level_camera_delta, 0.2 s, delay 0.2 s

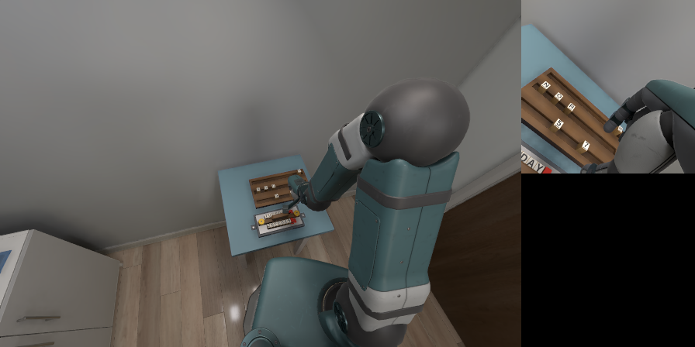R 125 715 382, 3 100 5, -20 -4 98, 28, tips 15 17 124, 15 77 125, 6 43 74. Base. Head 14 56. Camera 899, 0 83 56, 100 0 0

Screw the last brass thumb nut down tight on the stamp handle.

done
